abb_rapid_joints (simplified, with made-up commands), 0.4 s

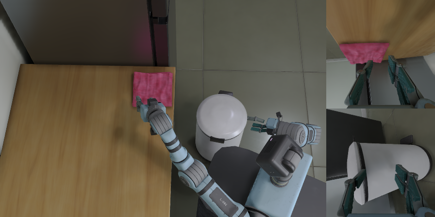R joints -27 32 46 -1 46 -58, 222 -462 331, 90 3 -44, -44 -2 -90, 75. L joints 103 -17 43 21 -97 -26, 587 -44 995, 57 -49 -65, 76 62 20, 40. Torso joints 5. Camera 109 625 2555, 23 -39 -89, -89 -45 -4
T_ROB_R: MoveAbsJ [-27.1,32.4,45.7,-1.2,46.2,-57.7], v10, fine, tool0;
T_ROB_R: g_MoveTo 74.9;
T_ROB_L: MoveAbsJ [103.2,-16.9,42.9,20.9,-97.4,-26.2], v10, fine, tool0;
T_ROB_L: g_MoveTo 40.0;
Set_torso [5.1];

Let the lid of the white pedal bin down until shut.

T_ROB_R: MoveAbsJ [-25.3,31.8,40.6,-2.4,49.7,-57.6], v60, fine, tool0;
T_ROB_R: g_MoveTo 75.2;
T_ROB_L: MoveAbsJ [103.1,-16.9,43.0,20.9,-97.4,-26.2], v10, fine, tool0;
